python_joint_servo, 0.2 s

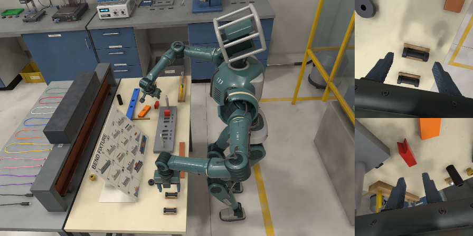R joints 96 20 -111 78 -94 102 -14, 510 -206 90, -9 -53 -84, 94 -33 10, 32. L joints 116 87 -128 107 -92 77 -70, 369 458 57, 0 0 -100, -100 0 0, 74. Torso joints 403. Base. Camera 204 1107 1099, 10 -73 -67, -99 -6 -9
right.servo_j([1.673, 0.355, -1.937, 1.354, -1.640, 1.785, -0.240])
right.gripper.move(0.032)
left.servo_j([2.016, 1.510, -2.240, 1.860, -1.614, 1.345, -1.222])
left.gripper.move(0.074)
torso.move(0.403)
base.move(0.000, 0.000, 0.000)

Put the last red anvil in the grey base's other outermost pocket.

right.servo_j([1.644, 0.294, -1.970, 1.295, -1.660, 1.800, -0.351])
